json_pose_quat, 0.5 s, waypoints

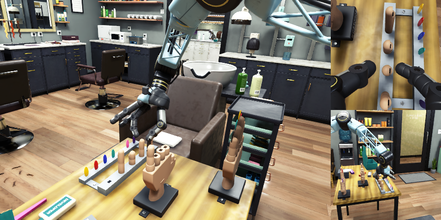R 807 -101 116, -4 58 -82, 100 6 -1, 32, tips 0 -29 176, 30 123 158, 0 26 178, -30 123 158. Base. Camera 377 466 493, 48 -80 -37, -85 -53 5
{"arm": {"position": [0.807, -0.101, 0.116], "rotation": [0.223, -0.655, -0.693, -0.205], "gripper": 0.032, "thumb": [0.000, -0.029, 0.176], "index": [0.030, 0.123, 0.158], "middle": [0.000, 0.026, 0.178], "ring": [-0.030, 0.123, 0.158]}, "base": [0.000, 0.000, 0.000]}

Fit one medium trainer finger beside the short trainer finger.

{"arm": {"position": [0.810, -0.103, 0.079], "rotation": [0.219, -0.656, -0.692, -0.207], "thumb": [0.000, -0.028, 0.176], "index": [0.030, 0.125, 0.157], "ring": [-0.030, 0.125, 0.157]}}
